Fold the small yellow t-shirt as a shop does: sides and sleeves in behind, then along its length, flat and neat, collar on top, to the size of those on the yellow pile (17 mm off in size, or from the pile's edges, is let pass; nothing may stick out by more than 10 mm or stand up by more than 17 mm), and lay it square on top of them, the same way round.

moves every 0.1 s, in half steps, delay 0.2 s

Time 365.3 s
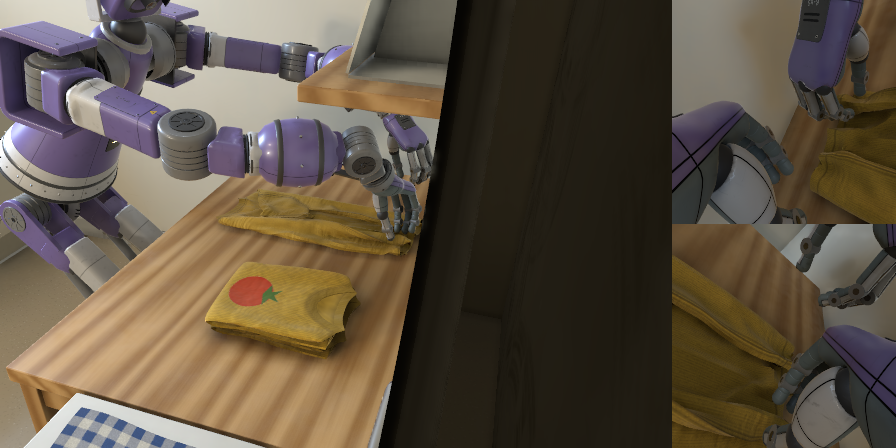C530 R536639489518598487558500581021t515529625i521564625m504565625r487565622e443588464 L544626522515599504446505584032t515477624i521430625m504429625r487429622e481585601

R493476498
R491478499501500502500
R491480499
R493482498
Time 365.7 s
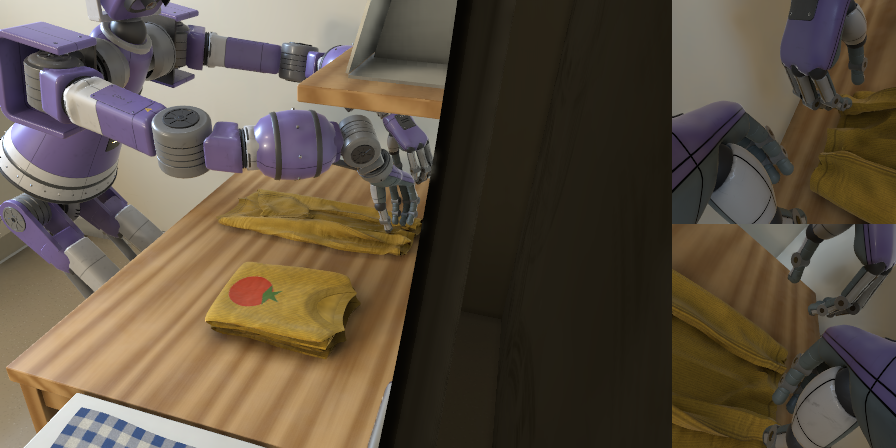C530 R534634489517598488558500581021t515529625i521564625m504565625r487565622e442586461 L544626522515599504446505584032t515477624i521430625m504429625r487429622e481585601

R495486497
R497490499
hold
hold
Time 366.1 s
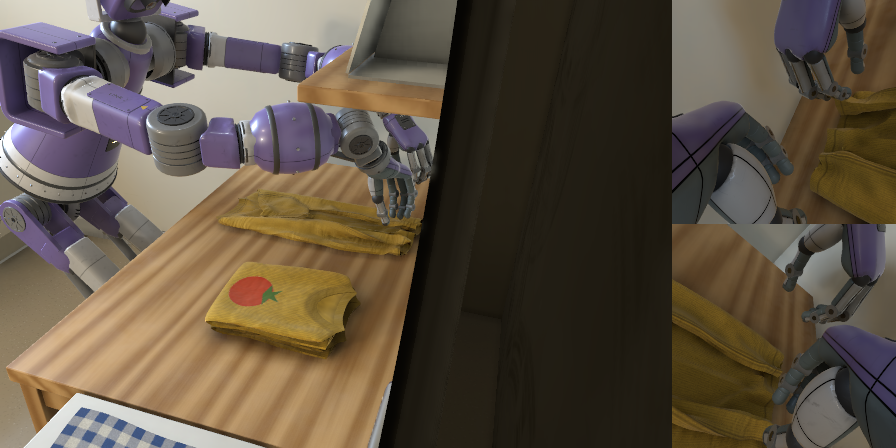C530 R533631488516598488559500581021t515529625i521564625m504565625r487565622e441584460 L544626522515599504446505584032t515477624i521430625m504429625r487429622e481585601

hold
R496502499503500501500t500506500i500496500m500495500r500494500
R493504498504498501500
R488506495504498501500t500506500i500495500m500495500r500494500
R484508495506498500500t500505500i500495500m500495500r500496500e485502480
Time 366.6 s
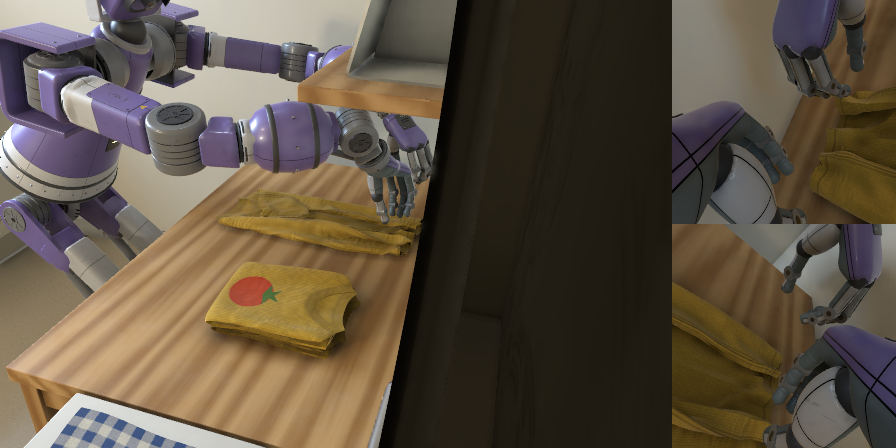C530 R532631488516598489558500581016t515531625i521563625m504562626r487562622e440585459 L545626522515599504446505584032t515477624i521430625m504429625r487429622e481585601

R477510495508498499500i500495500
R474512491510498499500t500507498i500497499m500498499
R472516492511498501500t500501500i500498500m500499500
R472516492511496501500
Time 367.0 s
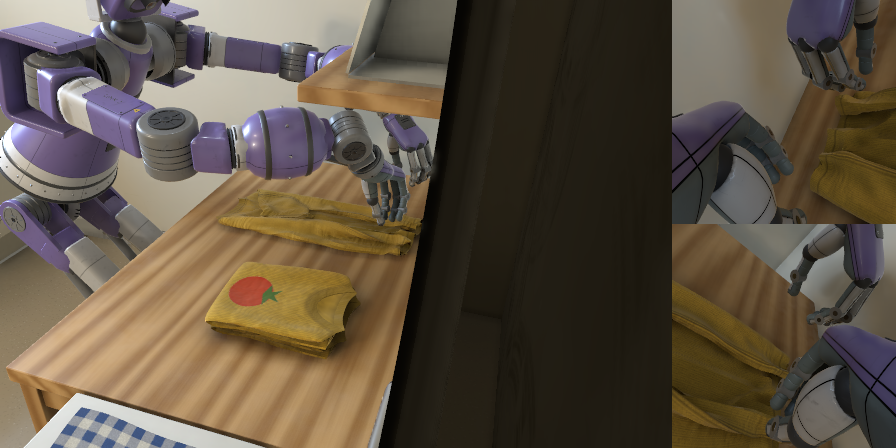C530 R528633487516598494557495582005t515537625i521557625m504557626r487557622e436587454 L544626522515599504446505584032t515477624i521430625m504429625r487429622e481585601

R473516494511496501500
R474516491509496501500
R477516493509498501500
R480516496509498501500
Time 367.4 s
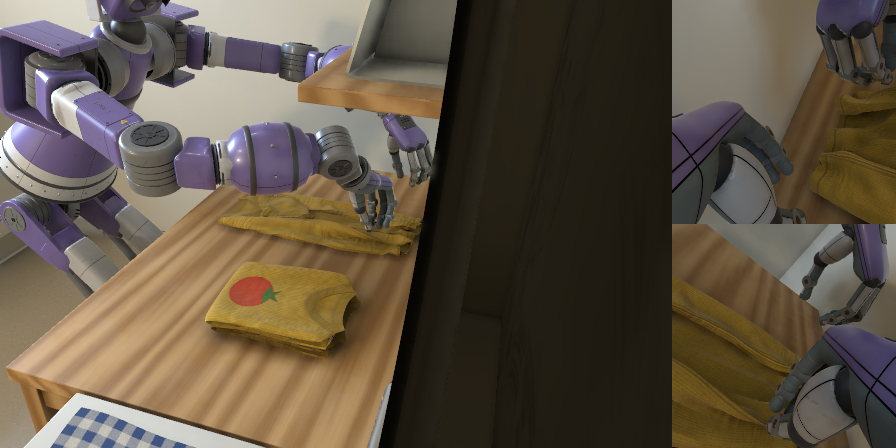C530 R522636486516599502555489583003t515538625i521556625m504556626r487557622e431591449 L544626522515599504446505584032t515477624i521430625m504429625r487429622e481585601

R484518497
R491516497504498501500
R494516500
R498516501501500502500
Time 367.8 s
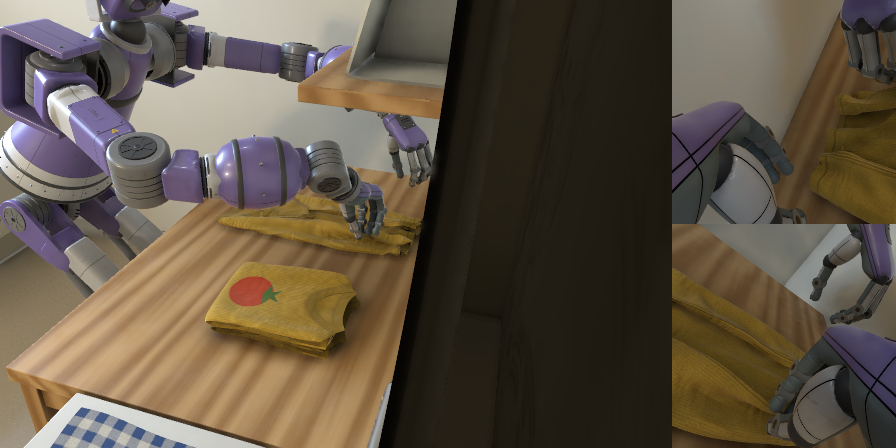C530 R518640485515599507554486583003t515538625i521556625m504556626r487557622e428594447 L544626522515599504446505584032t515477624i521430625m504429625r487429622e481585601

R498518501501500504500
R499520503
R501518502
R501516502
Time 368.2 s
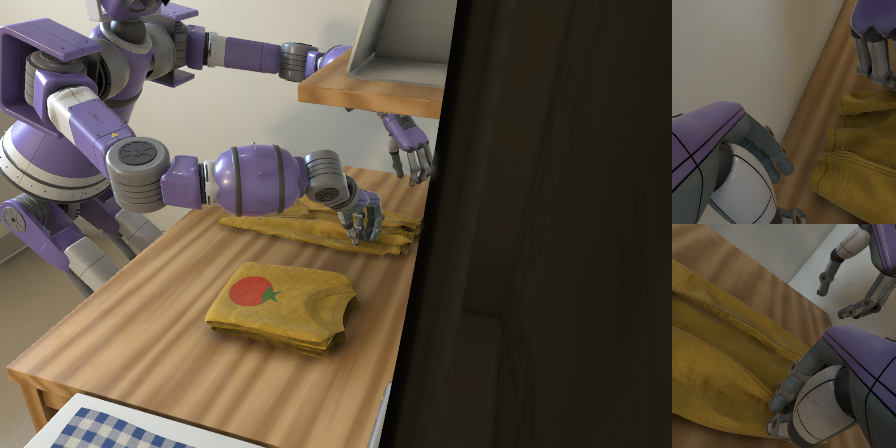C530 R517643485514599509554485583003t515538625i521556625m504556626r487557622e428596448 L545626522515599504446505584032t515477624i521430625m504429625r487429622e481585601

R501512502
R500510500
hold
hold
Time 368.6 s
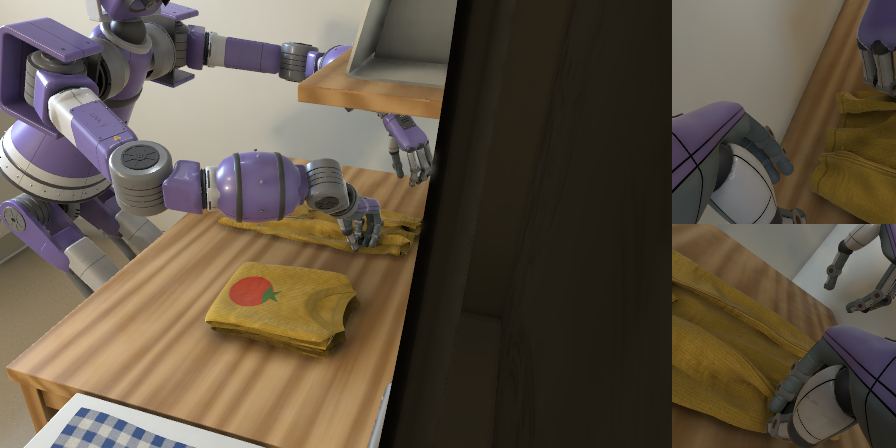C530 R517646485514599509554485583003t515538625i521555625m504556626r487557622e428597449 L545626522515599504446505584032t515477624i521430625m504429625r487429622e481585601

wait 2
Rt499499500
hold
Rt499499499
hold
R500500500503500501500t500497500i500504500m500503500r500503500
R501502502t500491501i500509500m500509500r500508500
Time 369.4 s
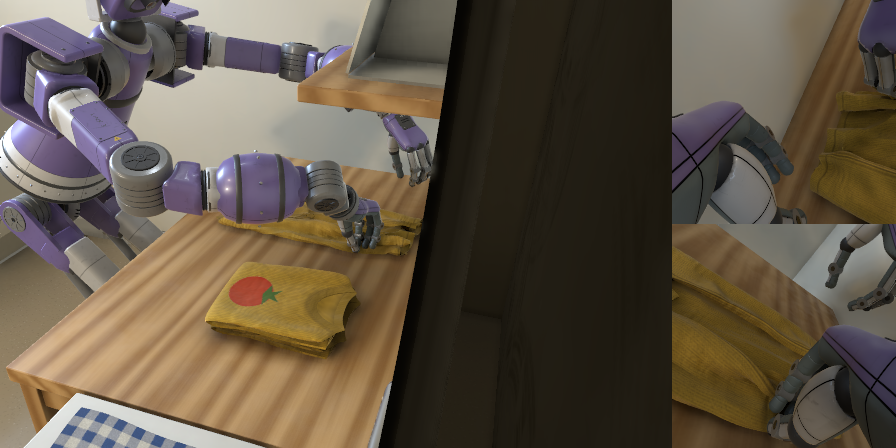C530 R517647485514599509554485583004t515537624i521555625m504556626r487557622e428597449 L544626522515599504446505584032t515477624i521430625m504429625r487429622e481585601

R503502503504498499500t500486501i500514500m500513500r501508499
R504502505t501482500i500517500m500517500r501512500
R504502505t501476499i500518500m500518500r500514500
R503502503t501474499i500515500m500515500r499518500
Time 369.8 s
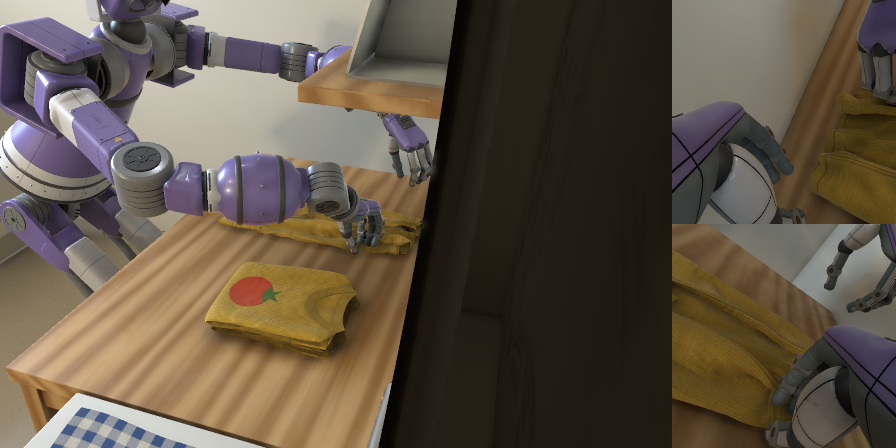C530 R518647486514598512553483583025t515528624i521568625m504569625r488566621e429598449 L544626522515599504446505584032t515477624i521430625m504429625r487429622e481585601

R503504503t501476499r499512500
R503504503t500481499r500508500
R503506503
R503506503499502503500t501491499
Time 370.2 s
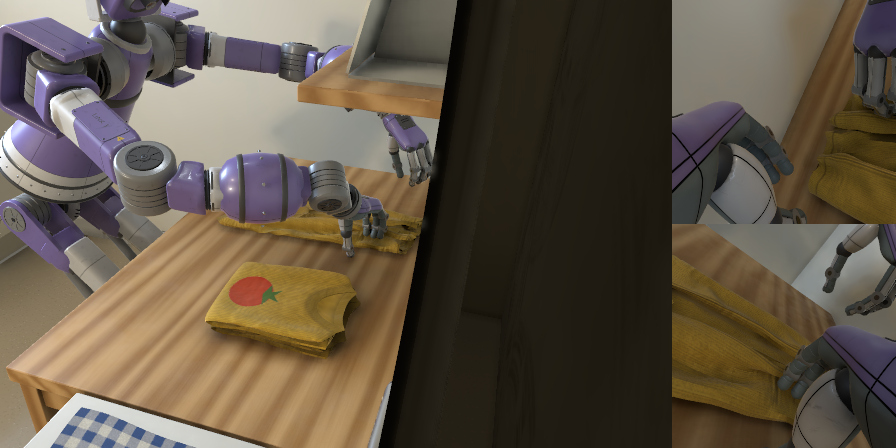C530 R519646487514598511553483583062t516506623i521583625m504583625r487583622e430598450 L544626522515599504446505584032t515477624i521430625m504429625r487429622e481585601

R503506503497502503500t500495500
R503506503497500503500t500499500
R502506506496500501500t500502500
R502504506496500501500t500504500
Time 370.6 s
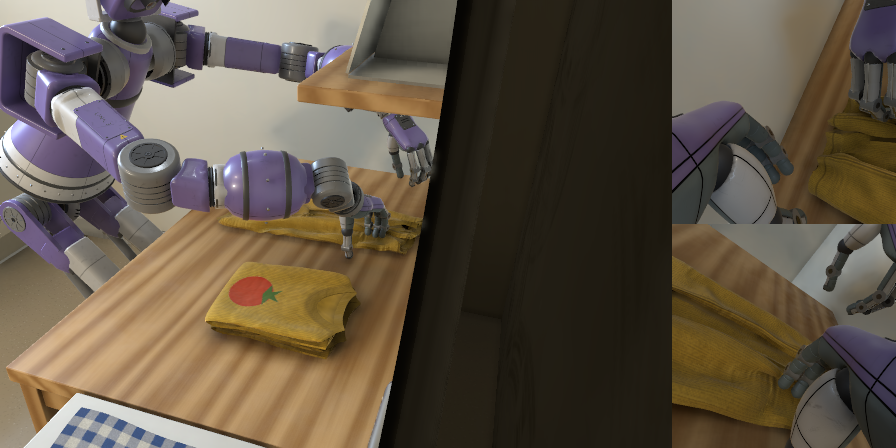C530 R519646488512599509554486583069t516500623i521583625m504583625r488584622e431597451 L544626522515599504446505584032t515477624i521430625m504429625r487429622e481585601

R504504505t500507501
R506502506499500503500t500507501
R504502507t500508501
R504502507498500501500t500508500
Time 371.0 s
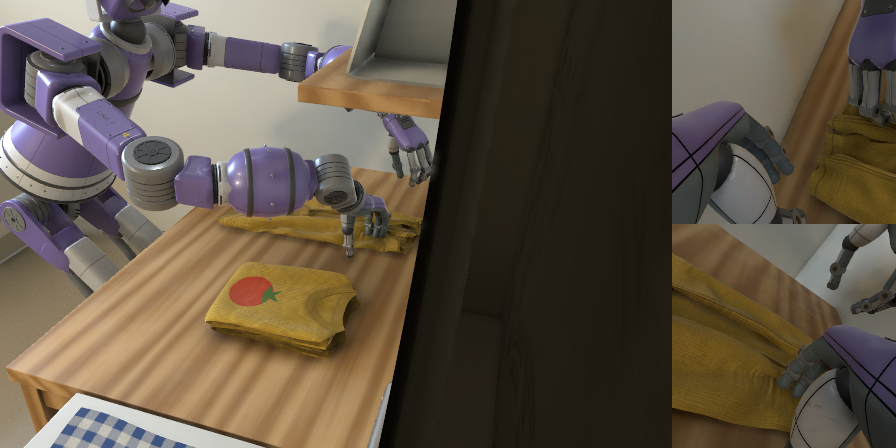C530 R520647489510599507554489583064t515504624i521583625m504583625r488584622e432596453 L544626522515599504446505584032t515477624i521430625m504429625r487429622e481585601

R504502505t500507500
R504502507498500501500
R504502505t499502500
R504502505498500501500t499500501
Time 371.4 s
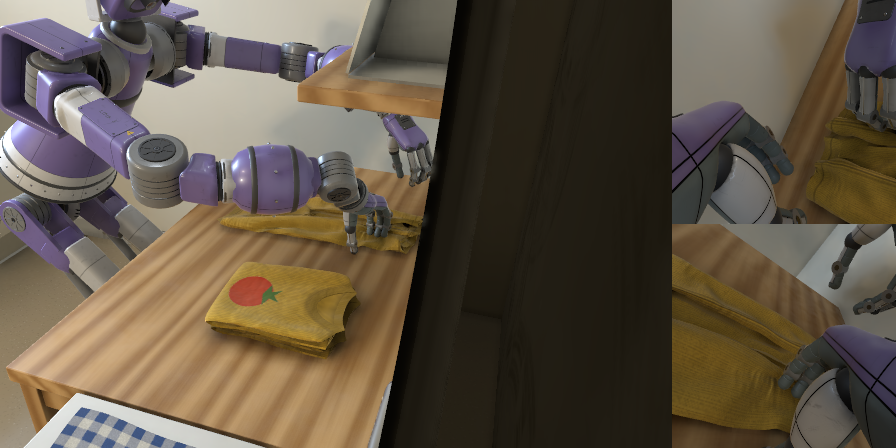C530 R521647490510599505554490584056t515512624i521583625m504583625r488584622e434596454 L544626522515599504446505584032t515477624i521430625m504429625r487429622e481585601

Rt499498501
hold
R501502502t500498500
hold
